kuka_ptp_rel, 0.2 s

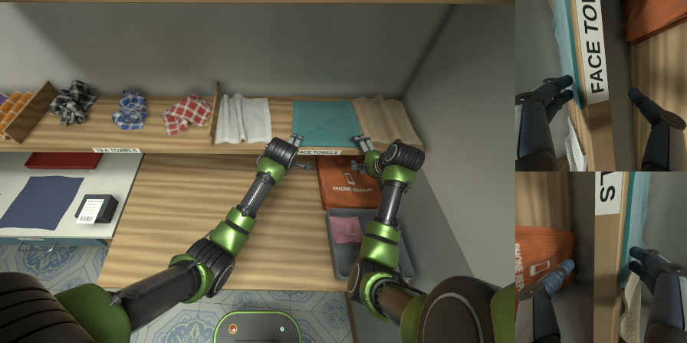R joints 23 15 98 13 -94 -33, 673 -362 332, 86 21 -46, 44 11 89, 79, tips 0 -48 146, 12 48 147, -12 48 147. L joints -33 25 84 -3 -85 8, 680 -138 332, 81 -37 -45, -41 19 -89, 79, tips 0 48 145, 12 -47 146, -12 -47 146. Torso joints 806. Base. Head 0 54. Camera 107 -2 1002, 58 0 -82, 0 -100 0

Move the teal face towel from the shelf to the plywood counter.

R: PTP_REL {A1 0.00, A2 0.02, A3 -0.05, A4 0.00, A5 0.02, A6 0.00}
L: PTP_REL {A1 0.01, A2 0.03, A3 -0.05, A4 0.00, A5 0.02, A6 0.00}
L: GRIP(75.1)
L: SET_middle({middle_x 0.0, middle_y -0.1, middle_z 1.1})
